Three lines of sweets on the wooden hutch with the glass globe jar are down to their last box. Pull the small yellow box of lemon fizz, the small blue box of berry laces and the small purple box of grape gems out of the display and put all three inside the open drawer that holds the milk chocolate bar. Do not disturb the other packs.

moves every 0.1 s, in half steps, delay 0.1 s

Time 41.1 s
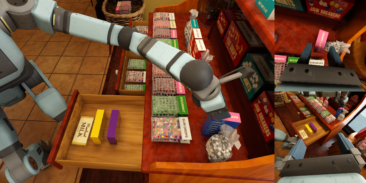C552 R406573261567541562574464444094e307626229 L560610317561579496494500400049e486603403

L514510501500508500503
L518518499500510500500
L524526500500512500505
L528534498499512499500
L527540497499512499500
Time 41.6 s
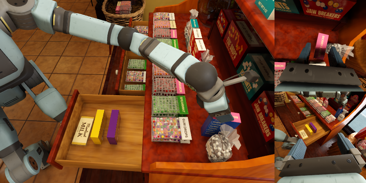C552 R406573261567541562574464444094e307626229 L565614318561579491485500401054e486603404

L520540498
L513532499500502500500
L507522499
L504514499500500500488
L500506494
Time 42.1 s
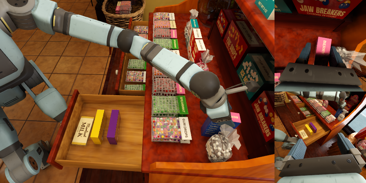C552 R406573261567541562574464444094e307626229 L570623317560579488481500402054e485606403

L498502491
hold
hold
L500500500500500500488
hold
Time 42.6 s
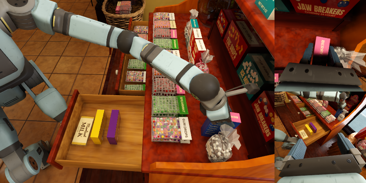C552 R406573261567541562574464444094e307626229 L569624316560579488481500402035e485606402

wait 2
L500498500
L500490500
L497480500
L487460501
L480444502
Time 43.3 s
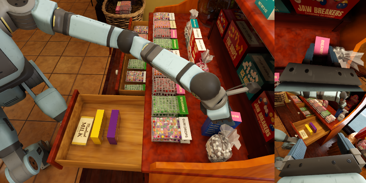C552 R407573261567541562574464444094e307626229 L569622316560579488481500402035e486605402

L476438503
L474440502
L479452501
L486470499
L493488501
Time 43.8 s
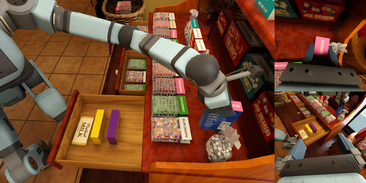C552 R406573261567541562574464444094e307626229 L563607316560579488481500402035e487601404

L499496501
hold
hold
L489498502501504499500
L474494505501510499500
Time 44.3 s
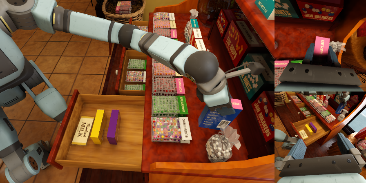C552 R407573261567541562574464444094e307626229 L562605316560579488481500402035e487600404

L454490509500516500500
L433486513499522499500
L414486516499528499500
L403490516499534499500
L397494515499536499500
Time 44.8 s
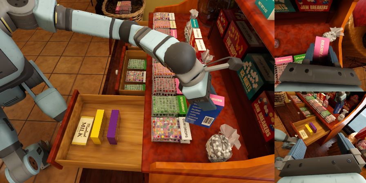C552 R407573261567541562574464444094e307626229 L547603319559578478464500407035e486602417

L396498514499536499500
L396500514499536499500
L396502514497536497500
L396504514497536497500
L399508511497538497500
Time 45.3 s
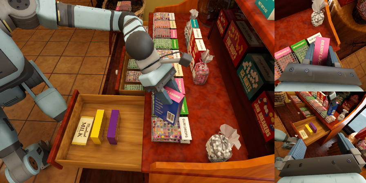C552 R407573261567541562574464444094e307626229 L519602323550576458435500424035e483601436

L411518506494538497500
L425532504492536497500
L438548500487534495500
L448558496486532494500
L455564495486532494500
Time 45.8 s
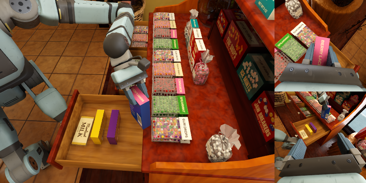C552 R406573261567541562574464444094e307626229 L495609325535570438413499450035e478598451

L459568494486534494500
L466570496483532494500
L473572495482530495500
L479574495480530496500
L485572495479528498500
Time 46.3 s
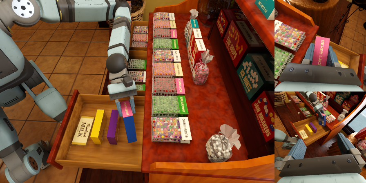C552 R406573261567541562574464444094e307626229 L485628323517558420402499479035e473599460

L492562497480522499500
L496550498485518498500
L497544500487516498500
L498548504489512500500e494518497
L500552511492510500500e479546506
